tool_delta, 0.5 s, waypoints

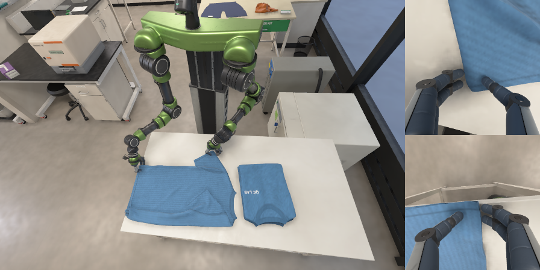R -522 1139 527, -1 100 0, 10 0 100, 32, tips 0 -25 146, 12 24 147, -12 24 147. L -8 1137 610, -1 100 0, -98 0 -22, 32, tips 0 25 146, 12 -24 146, -12 -24 146. Base. Camera 1960, -6 83 56, 100 8 0

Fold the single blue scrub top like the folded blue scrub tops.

R500500505500500500499t500500500i500500500m500500500 L500500504500500500501t500500500i500500500m500500500 B500500500
